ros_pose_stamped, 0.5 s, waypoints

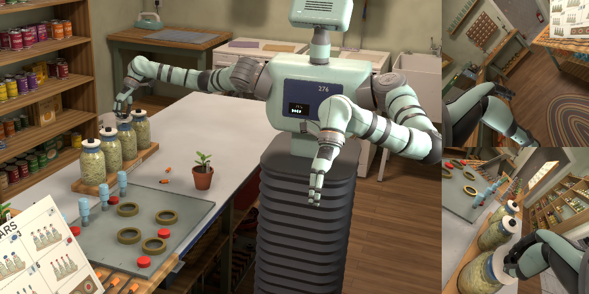R -35 -759 209, 1 0 -100, 93 -37 0, 17, tips 12 24 104, 17 54 106, 3 54 105. L 554 108 323, 0 0 -100, -100 0 0, 81, tips 13 10 103, 18 -89 104, 3 -90 105. Base. Camera 1678 261 901, -87 -31 -39, -34 94 2
right_pose: {position: {x: -0.0354, y: -0.7593, z: 0.2086}, orientation: {x: 0.828, y: 0.560, z: 0.003, w: 0.000}}
right_gripper: {position: 0.0169}
right_thumb: {thumb_x: 0.0120, thumb_y: 0.0243, thumb_z: 0.1043}
right_index: {index_x: 0.0172, index_y: 0.0539, index_z: 0.1058}
right_middle: {middle_x: 0.0029, middle_y: 0.0536, middle_z: 0.1051}
left_pose: {position: {x: 0.5540, y: 0.1085, z: 0.3226}, orientation: {x: -0.707, y: 0.707, z: 0.001, w: 0.001}}
left_gripper: {position: 0.0806}
left_thumb: {thumb_x: 0.0127, thumb_y: 0.0103, thumb_z: 0.1033}
left_index: {index_x: 0.0178, index_y: -0.0890, index_z: 0.1043}
left_middle: {middle_x: 0.0035, middle_y: -0.0895, middle_z: 0.1053}
base: {forward: 0.0000, left: 0.0000, turn_left: 0.000}

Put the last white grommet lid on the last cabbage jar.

right_pose: {position: {x: -0.0360, y: -0.7606, z: 0.2065}, orientation: {x: 0.830, y: 0.558, z: -0.002, w: 0.002}}
right_gripper: {position: 0.0019}
right_thumb: {thumb_x: 0.0150, thumb_y: 0.0343, thumb_z: 0.1013}
right_index: {index_x: 0.0168, index_y: 0.0454, index_z: 0.1035}
right_middle: {middle_x: 0.0031, middle_y: 0.0516, middle_z: 0.1044}
left_pose: {position: {x: 0.5540, y: 0.1089, z: 0.3226}, orientation: {x: -0.707, y: 0.707, z: 0.002, w: -0.001}}
base: {forward: 0.0009, left: 0.0002, turn_left: 0.000}
